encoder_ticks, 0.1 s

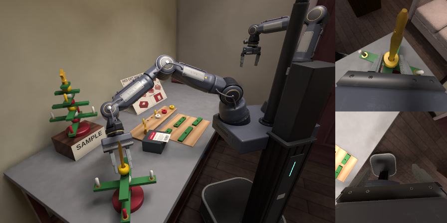R joints -10 11 9 97 -21 79 24, 407 -179 377, 0 0 -100, 0 -100 0, 110. L joints 73 50 -49 59 -4 61 -85, -135 746 175, -67 -10 -73, -14 99 0, 41. Torso joints 576. Base. Camera -653 719 656, 86 -24 -45, -28 -96 -1
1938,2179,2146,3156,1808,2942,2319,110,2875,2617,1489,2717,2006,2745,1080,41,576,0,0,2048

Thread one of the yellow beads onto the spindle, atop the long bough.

1938,2179,2146,3157,1808,2942,2318,110,2880,2638,1496,2715,2009,2731,1092,32,576,0,0,2048
